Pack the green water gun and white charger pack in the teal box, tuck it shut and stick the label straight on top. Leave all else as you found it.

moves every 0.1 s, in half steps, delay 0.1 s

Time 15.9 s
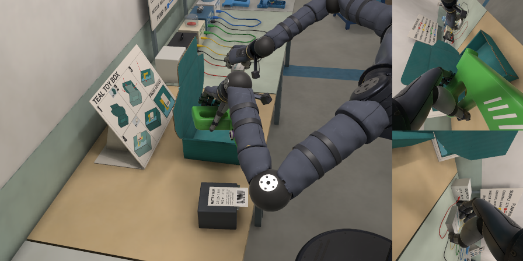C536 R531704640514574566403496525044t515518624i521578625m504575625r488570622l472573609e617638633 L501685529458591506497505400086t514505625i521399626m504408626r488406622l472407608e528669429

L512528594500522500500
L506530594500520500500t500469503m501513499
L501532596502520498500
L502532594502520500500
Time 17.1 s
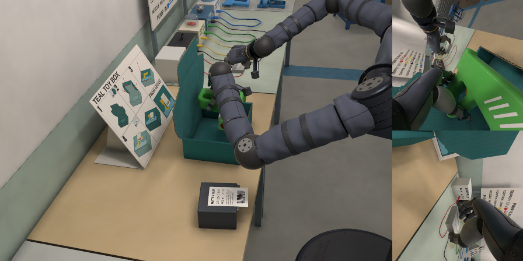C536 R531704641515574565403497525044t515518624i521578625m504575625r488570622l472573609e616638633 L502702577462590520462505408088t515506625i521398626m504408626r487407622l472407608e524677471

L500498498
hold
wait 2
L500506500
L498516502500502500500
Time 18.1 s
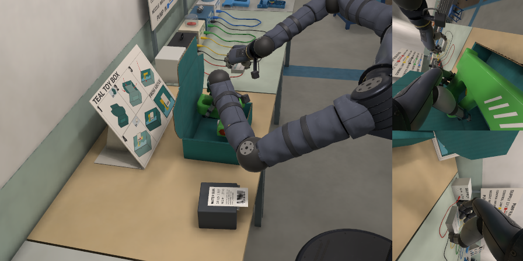C536 R531704640515574565403497525044t515518624i521578625m504575625r488570622l472573609e616638633 L501710577462590521461505408087t515506625i521399626m504408626r487407622l472407608e526680471

L500568502
L500562500
L500554498
L500544498
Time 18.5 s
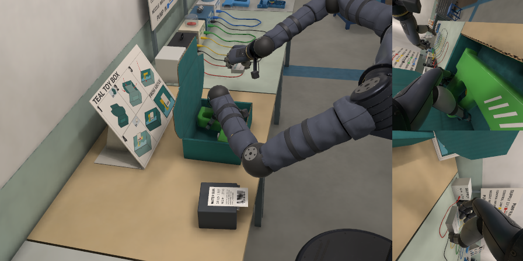C536 R531704641515574565403497525044t515518624i521578625m504575625r488570622l472573609e616638633 L501725578462590521461505408087t515506625i521401626m504408626r487407622l472407608e529685471

L502532500
L502520500t499479503i500510502m500511499r501504500
L500510500t500493502i500503501m500504500r500501500
L502504500t500501500i500499500m500499500r500499500l500499500
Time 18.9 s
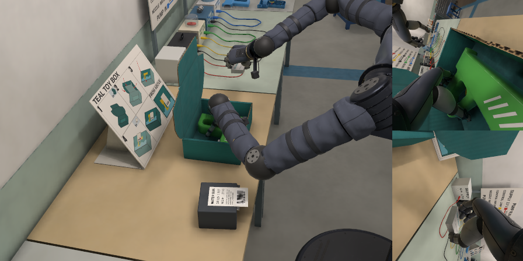C536 R531704641515574565403497525044t515518624i521578625m504575625r488570622l472573609e616638633 L501731578462590521461505408088t515506625i521400626m504407626r487406622l472407608e531688471

Lt500501500i500499500m500498500r500498500l500498499
Lt500499500i500501500m500497500r500497500l500497499
L500490498t500499500i500501500m500496500r500496500l500495498
L500480498t500499500i500499500m500489500r500490500l499489494
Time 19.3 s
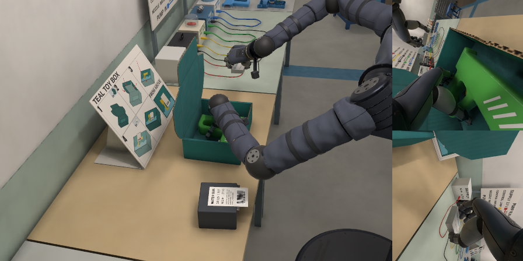C536 R531704641515574565403497525044t515518624i521578625m504575625r488570622l472573609e616638633 L501731578463590521461505408096t515512623i521398625m504404626r487403622l472405607e531688472

L498462498t501499500r500490500
L500448500t500501500i501495498m500493499l500493496
L500432500
L501428496500498498500t499501500
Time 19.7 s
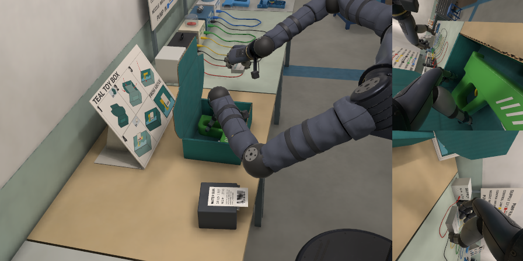C536 R531704640515574565403497525044t515518624i521578625m504575625r488570622l472573609e616638633 L501722578462590521461505408096t516512623i521397625m504394626r487393622l472399604e530686471

L502434488503494494500
L503446482504490489500t500497501i500501500m500504500r500504500l500504502
L505462472507484483500t500489501i500509500m500512500r500512500l500511505e493492468
L504474464510480479500t500489501m500512500l500511505
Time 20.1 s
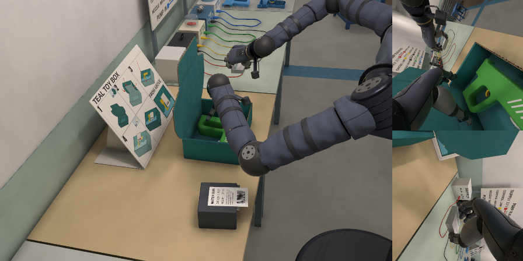C536 R531704641515574565403497525044t515518624i521578625m504575625r488570622l472573609e616638633 L502709574468592521469511406093t515508624i521402627m504399625r487398622l473404606e527681467

L505486458510476475500t500488500i500506499m500512500r500511500l500512503
L506488456511474473500t500489500i500507499m500512500r500511500l500512501
R501500496 L506488456510474475500t500488500i500510500m500512500r500511500l500511500
R498500489 L504488456510474475500t500487500i500511500m500512500r500511500l500509499
